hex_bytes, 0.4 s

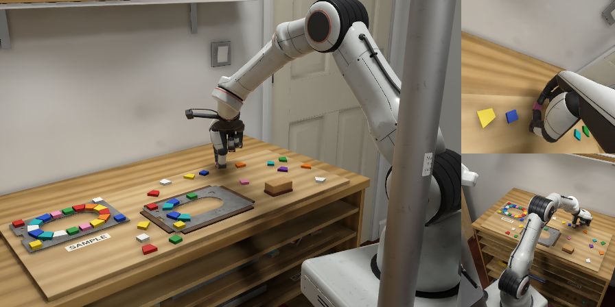R -38 532 1391, 1 100 -1, -12 1 99, 5, tips 25 48 154, 25 85 156, 9 63 89, -14 60 80, -31 59 73. Base. Camera 550, 0 33 94, 100 1 0

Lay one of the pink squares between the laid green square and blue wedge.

9725256D97F47FE661FFF800800800800800800800800800800800800800800800800800800
